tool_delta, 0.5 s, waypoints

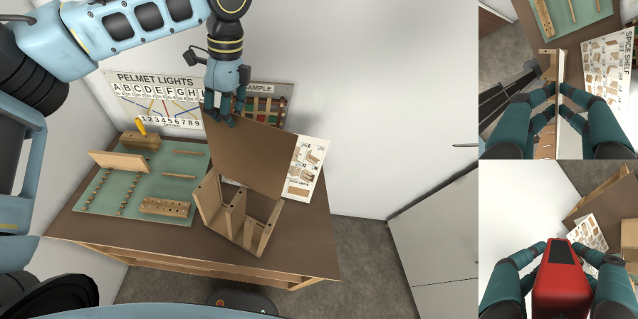R 437 189 179, 8 78 62, -72 48 -50, 33, tips 20 -23 130, 19 27 130, -19 23 130, -19 -25 131. L -31 286 341, -4 100 -8, 48 9 88, 0, tips 19 6 129, 19 -5 130, -19 -6 129, -19 5 129. Base. Head 8 52. Camera 817, 0 79 61, 100 0 0

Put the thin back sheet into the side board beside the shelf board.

R500500499500500500485t499537479i499445456m499448459r499554455 L499497500500501503500t500471481i500545439m500545437r499456457 B500500500
